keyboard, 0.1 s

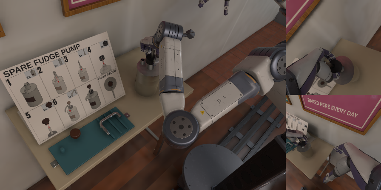R 368 440 901, -19 89 -42, -83 8 55, 96, tips 15 -12 123, 21 106 124, 4 106 125, -13 107 122, -28 104 102. L 119 600 716, 0 100 -1, 35 -1 -94, 42, tips 15 -16 125, 24 -73 125, 6 -74 125, -10 -41 58, -22 -40 53. Base. Camera 796, 10 76 64, 99 -13 0

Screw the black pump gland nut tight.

L> e11 x15 ring 0 -1 -1 little 0 -1 -2
